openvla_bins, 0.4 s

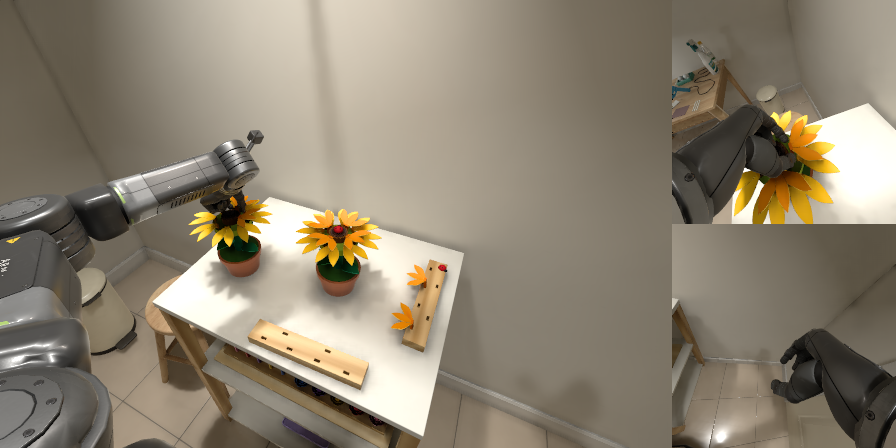R 529 176 364, -13 66 74, 75 -42 51, 17, tips 15 25 125, 15 69 126, 7 44 74, -10 41 66, -21 39 59. L -256 -44 797, 14 53 83, 93 21 -29, 10, tips 15 -29 124, 15 -64 125, 6 -44 74, -10 -40 66, -21 -39 59. Base. Head 30 39. Camera 1465, 0 -77 -63

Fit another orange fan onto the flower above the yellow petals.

128 128 128 128 128 128 45 128 128 128 128 128 128 128 128 128 128 128 128 128 128 128 128 125 125 128 128 128 33 128 129 128 128 128 128 128 128 128 128 128 128 128 128 128 128 128 128 128 128
